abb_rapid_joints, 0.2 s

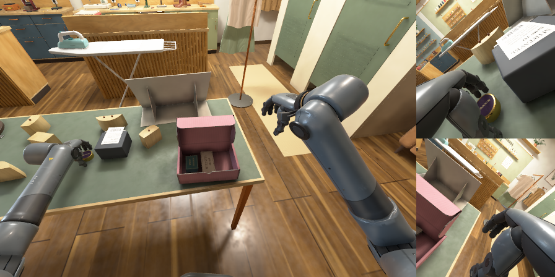R joints 24 40 -14 133 31 -91 32, 550 -182 285, 20 4 -98, 96 21 20, 65, tips 17 6 124, 27 87 125, 6 88 124, -16 88 121. L joints 6 45 5 77 36 -45 11, 577 597 22, 13 4 -99, -94 -31 -14, 74, tips 17 -2 123, 28 -92 125, 6 -93 124, -17 -93 121. Torso joints 669. Base. Head 3 46. Camera 131 4 626, 70 3 -72, 5 -100 0
T_ROB_R: MoveAbsJ [23.6,39.7,-13.5,133.5,30.9,-91.1,32.2], vmax, fine, tool0;
T_ROB_R: g_MoveTo 64.8;
T_ROB_R: Set_thumb [16.7,6.1,123.6];
T_ROB_R: Set_index [27.2,87.2,124.8];
T_ROB_R: Set_middle [5.6,87.6,124.4];
T_ROB_R: Set_ring [-16.3,88.1,120.7];
T_ROB_L: MoveAbsJ [5.9,45.2,4.6,77.1,36.3,-45.2,11.0], vmax, fine, tool0;
T_ROB_L: g_MoveTo 73.8;
T_ROB_L: Set_thumb [16.8,-2.0,123.2];
T_ROB_L: Set_index [27.7,-91.9,124.6];
T_ROB_L: Set_middle [5.6,-92.6,124.2];
T_ROB_L: Set_ring [-16.7,-93.2,121.1];
Set_torso [669.2];
Set_base [0.0,0.0,0.0];
Set_head [2.8,45.7];

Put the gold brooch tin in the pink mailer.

T_ROB_R: g_MoveTo 64.9;
T_ROB_R: Set_thumb [16.6,5.8,123.7];
T_ROB_R: Set_index [27.7,86.9,124.8];
T_ROB_R: Set_middle [5.6,87.4,124.4];
T_ROB_R: Set_ring [-16.5,87.9,120.7];
T_ROB_L: MoveAbsJ [5.9,45.1,4.6,77.2,36.3,-45.1,11.0], vmax, fine, tool0;
T_ROB_L: g_MoveTo 63.2;
T_ROB_L: Set_thumb [16.9,-8.6,123.2];
T_ROB_L: Set_index [26.7,-86.9,124.6];
T_ROB_L: Set_middle [5.6,-87.6,124.3];
T_ROB_L: Set_ring [-16.7,-88.2,121.1];
